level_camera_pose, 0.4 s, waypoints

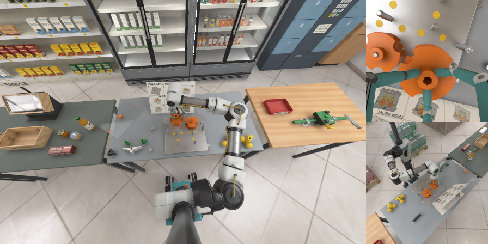R -55 832 513, -1 100 0, -97 -1 22, 29, tips 0 -19 199, 18 11 199, -19 12 199. Base. Camera 1013, 0 88 48, 100 0 0
R486708378499600500403499522029t500500500i500500500m500500500 B500500500

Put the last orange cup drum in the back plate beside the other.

R486716378498600502402498517014t500518494i478485491m525485490
